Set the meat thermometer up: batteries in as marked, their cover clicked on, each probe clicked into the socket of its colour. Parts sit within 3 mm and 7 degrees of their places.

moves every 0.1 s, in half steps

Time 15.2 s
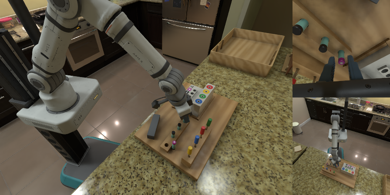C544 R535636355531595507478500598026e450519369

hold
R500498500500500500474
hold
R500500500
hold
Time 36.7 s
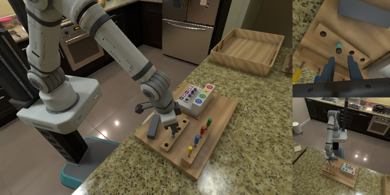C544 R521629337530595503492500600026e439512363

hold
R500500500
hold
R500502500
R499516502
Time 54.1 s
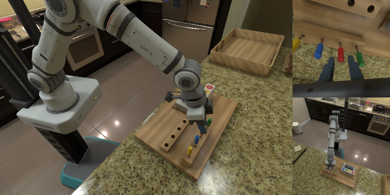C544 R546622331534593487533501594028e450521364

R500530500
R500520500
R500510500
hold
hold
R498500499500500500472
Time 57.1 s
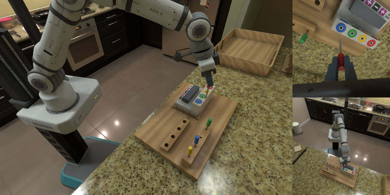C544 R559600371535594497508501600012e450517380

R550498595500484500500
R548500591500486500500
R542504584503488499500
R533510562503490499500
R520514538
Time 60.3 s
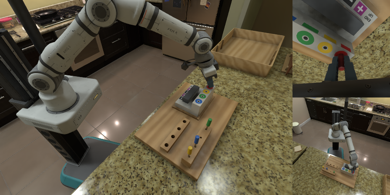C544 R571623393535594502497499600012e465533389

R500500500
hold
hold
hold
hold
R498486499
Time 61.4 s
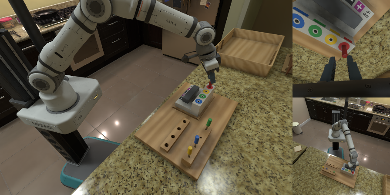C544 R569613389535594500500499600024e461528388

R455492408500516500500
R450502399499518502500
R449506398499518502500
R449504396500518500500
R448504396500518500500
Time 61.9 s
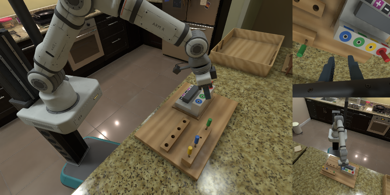C544 R556613363534594495516499599028e452520377

R449504396497518501500
R449506396497518501500
R449506396499518502500
R447506397499518502500
R449504398500518500500
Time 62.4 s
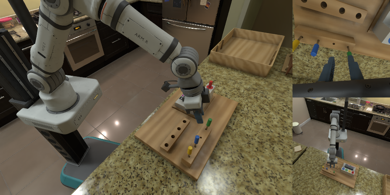C544 R542615335532594489533500594028e446516367

R450504399500518500500
R451506406499518502500
R464504427499514502500
R477502451497508501500
R487500476498504499500
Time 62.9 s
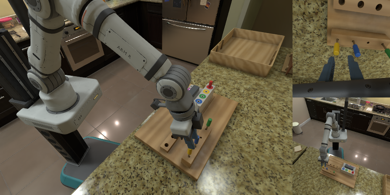C544 R531616313530594484545500589028e442516358

R494500493500502500500
hold
R502500501
R502502501
R498514499499500497500
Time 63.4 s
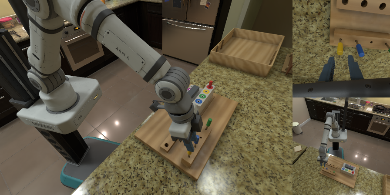C544 R531616312530594484546500589028e441516358

R496528498501500494500
R496536498
R498536499500500496500
R502530501
R500520500
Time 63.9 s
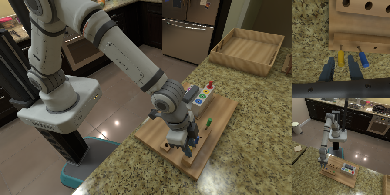C544 R531624312533593484546498589028e443518356

R500510500
hold
hold
R500498500500500500472
hold
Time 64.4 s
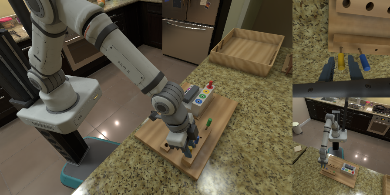C544 R531626312533593484546498589027e444518356

hold
hold
hold
hold
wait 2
R498480499
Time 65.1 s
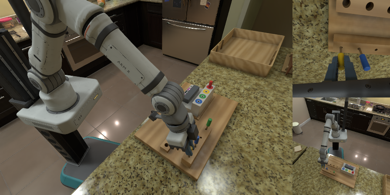C544 R531626312533593484546498589012e444518356

R497458501
R496430503500498500500
R497414507500494500500
R498414532500490500500
R502424561501486503500
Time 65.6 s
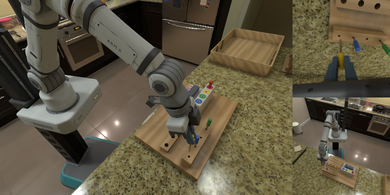C544 R530608315534593486542498591012e436512360

R515448585501482503500
R532474597499482502500
R544492598499484502500
R550496599500484500500
R553498598502482501500
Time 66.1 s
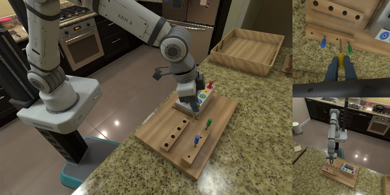C544 R539600340534593491528500596012e437509370

R554500596502482501500
R555502595499484502500
R555500595500484500500
R554498596500484500500
R554500596500484500500
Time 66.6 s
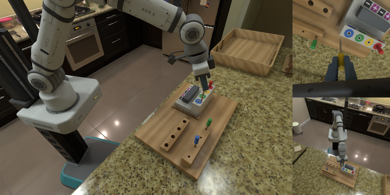C544 R553600366534594496512500599012e447515379

R553502594502484501500
R548504585502484501500
R534510563500488500500
R521514539
R511508519
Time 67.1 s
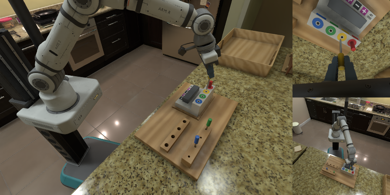C544 R564602385534594499501500600012e455522386

hold
hold
R498500499
R498502499
R498508499
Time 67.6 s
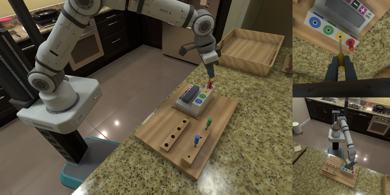C544 R565603386534594500501500600012e456522386

R498516499
R498524499
R500532500
R500542500
R500552500
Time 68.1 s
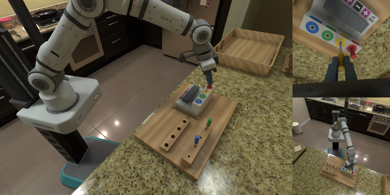C544 R565612386534594500501500600012e458524386

R500554500
R500552500
R500552500
R500546500
R500538500
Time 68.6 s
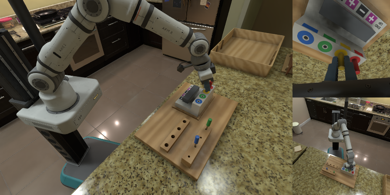C544 R564623386534594500501500600012e461528386

R500534500
R500530500
hold
hold
R500516500
R500504500501500503512
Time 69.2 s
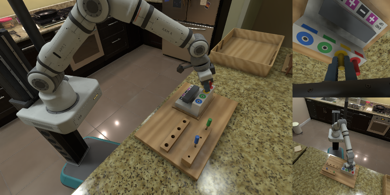C544 R564623386534594500501500600012e461528386

R500500500
hold
hold
hold
hold
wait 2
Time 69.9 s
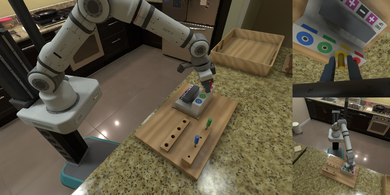C544 R565623386534594500501500600024e461528386

R500486500
R498474499
R499460497
R498454490500504500500
R492464465500508500500
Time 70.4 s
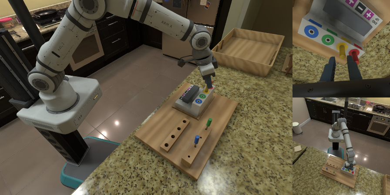C544 R564614384534594499503500600024e459525386

R485476438500510500504
R479492413500514500500
R478504401500516500500
R476510396500516500500
R476510396498516499500
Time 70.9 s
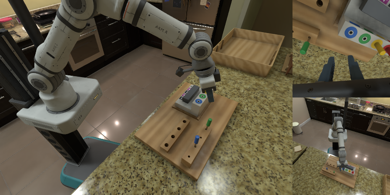C544 R559614359534594495516499599028e455522376

R476510400497516501500
R477508409499514502500
R482506430500512500500
R487504452498508499500
R495502478498504499500
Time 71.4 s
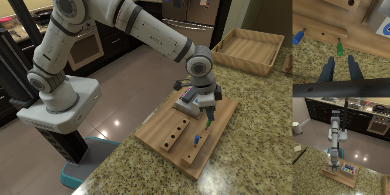C544 R554616340533594491527500596028e454523368

R499500493
hold
hold
R502514501501500503500
R504530502500500504500
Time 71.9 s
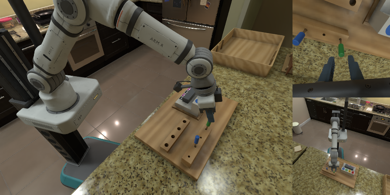C544 R554618340532594491527500596028e454523367

R503540499
R500540500499500502500
R497530501
R499520502
R500508500
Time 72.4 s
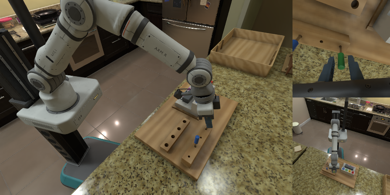C544 R555626340530595490527501596028e458527367

hold
R500498500500500500472
R500500500
hold
hold
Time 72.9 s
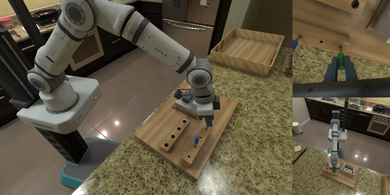C544 R555626340530595490527501596013e458527367

hold
hold
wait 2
R500480500
R500456500
R501428503500498500500
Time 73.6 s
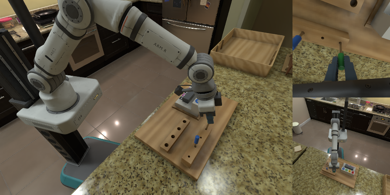C544 R555620340530595491527501596012e456526367

R502412510500494500500
R505418540500488500500
R509438575501486498500
R512462601501484498500
R510478609501484498500
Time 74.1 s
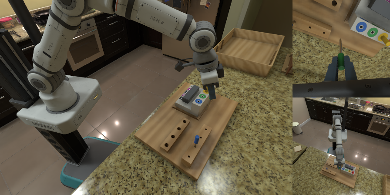C544 R557603357532595494515501599012e451519374

R509488608501484498500
R508490604501484498500
R506498580501488498500
R503508550
R501510521
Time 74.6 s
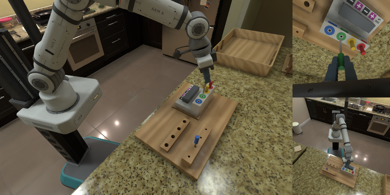C544 R558603378534594498506500600012e451518383

R502504505
R500500500
hold
hold
R500508500501500498500
R500516500
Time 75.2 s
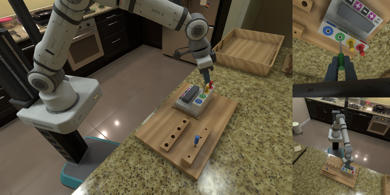C544 R558604378534594498506500600012e451518383

R498524499
R498532499
R500542500
R500552500
R500554500
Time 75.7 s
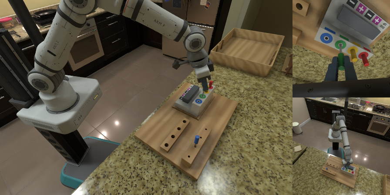C544 R558615378535594498506500600012e454521383

R498552499
R498548499
R500544500
R500536500
R498532499
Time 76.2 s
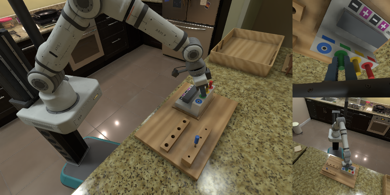C544 R558623378535594498506500600012e457524383

R498528499
hold
hold
R500514500
R500502500499500502512
R500500500
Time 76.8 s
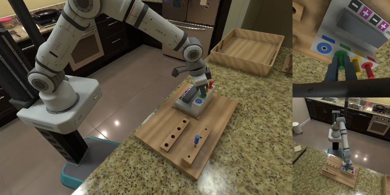C544 R558623378535594498506500600012e457523383

hold
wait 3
R498498499
hold
hold
hold
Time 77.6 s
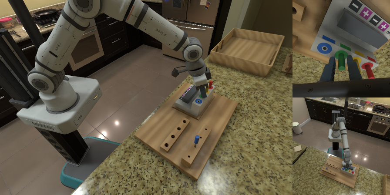C544 R558623378535594498506500600024e457523383

R500488500
R500474500
R498460499500502500500
R495454491500504500500
R488462465500508500500
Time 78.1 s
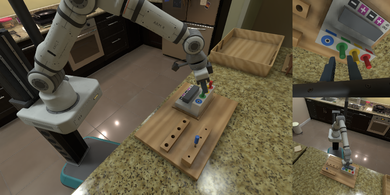C544 R558614376535594497508500600024e454521383

R478476434501512503504
R470490413501514503500
R467502402499516502500
R464508399500518500500
R463508396500518500500
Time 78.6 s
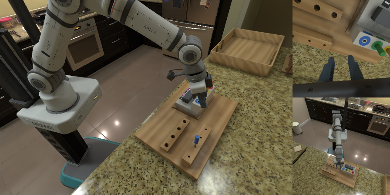C544 R549613352533594493522500597028e449517374

R463508396499518502500
R464508399499518502500
R465508401499516502500
R466506409499516502500
R473504430500512500500
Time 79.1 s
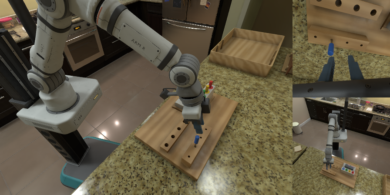C544 R540615325530594488537500593028e446517363

R484504455500508500500
R493502477
R497500492
hold
hold
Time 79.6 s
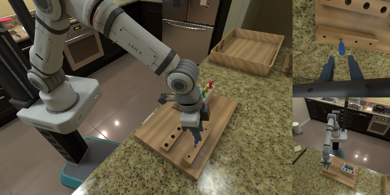C544 R538616321530594487539500592028e445518361

hold
hold
hold
R502500501
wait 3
R499514502498500499500
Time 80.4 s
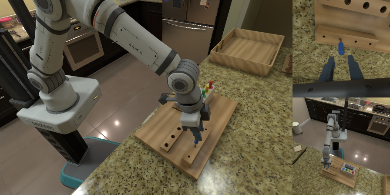C544 R539616321530594487539500592028e446518361

R498530504496500498500
R498538504
R499536502499500497500
R500530500
R498520499498500499500
